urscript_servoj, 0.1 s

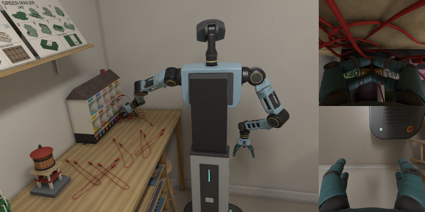R joints -6 33 -45 91 20 -64 -48, 265 -200 658, 0 0 -100, 0 100 0, 112, tips 19 -66 131, 19 66 131, -19 66 131, -19 -66 131. L joints 37 66 -70 52 24 -55 23, 394 764 879, 3 82 -57, -100 3 0, 2, tips 19 8 108, 19 -10 109, -19 -5 107, -19 4 107. Torso joints 791. Base. Camera -1376 -122 1681, 89 28 -36, 27 -96 -8
servoj([-0.1092, 0.5696, -0.7804, 1.5857, 0.3452, -1.1137, -0.8370]) # right
rq_move(0) # right
set_thumb([0.019, -0.066, 0.131]) # right
set_index([0.019, 0.066, 0.131]) # right
set_middle([-0.019, 0.066, 0.131]) # right
set_ring([-0.019, -0.066, 0.131]) # right
servoj([0.6477, 1.1557, -1.2242, 0.9080, 0.4145, -0.9651, 0.3938]) # left
rq_move(251) # left
set_thumb([0.019, 0.008, 0.108]) # left
set_index([0.019, -0.010, 0.109]) # left
set_middle([-0.019, -0.005, 0.107]) # left
set_ring([-0.019, 0.004, 0.107]) # left
set_torso([0.791])
set_base([0.000, 0.000, 0.0000])

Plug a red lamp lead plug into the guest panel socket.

servoj([-0.1084, 0.5675, -0.7815, 1.5859, 0.3424, -1.1165, -0.8350]) # right
servoj([0.6495, 1.1346, -1.2233, 0.8408, 0.4136, -0.9245, 0.3774]) # left
rq_move(255) # left
set_thumb([0.019, -0.008, 0.094]) # left
set_index([0.019, 0.013, 0.083]) # left
set_middle([-0.019, 0.015, 0.085]) # left
set_ring([-0.019, -0.016, 0.085]) # left
set_base([0.000, 0.000, 0.0003])
